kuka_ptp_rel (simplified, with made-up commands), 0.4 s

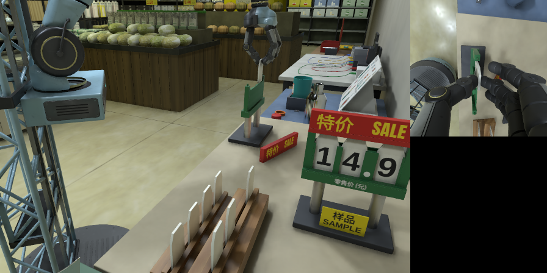R joints -15 25 -12 98 2 52 45, 740 48 289, 8 -7 -99, 75 -66 10, 0, tips 0 -12 176, 30 26 178, 0 11 177, -30 25 178. Torso joints 507. Camera 228 -975 466, 25 88 -40, 96 -28 0

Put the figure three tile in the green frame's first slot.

PTP_REL {A1 0.14, A2 0.50, A3 0.06, A4 0.50, A5 0.12, A6 -1.01, A7 -0.13}
